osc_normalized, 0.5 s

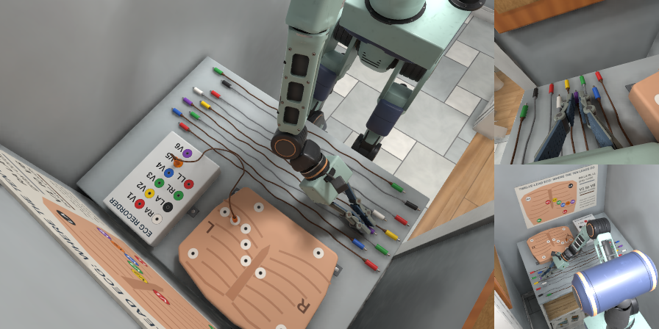R 513 241 24, 2 82 -58, 100 -2 0, 10. Base. Camera 800 171 828, -28 -28 -92, -61 79 -5

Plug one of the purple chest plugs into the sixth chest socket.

[0.061, -0.082, 0.407, -0.202, -0.174, 0.178, 1.00, 0.000, 0.000, 0.000]
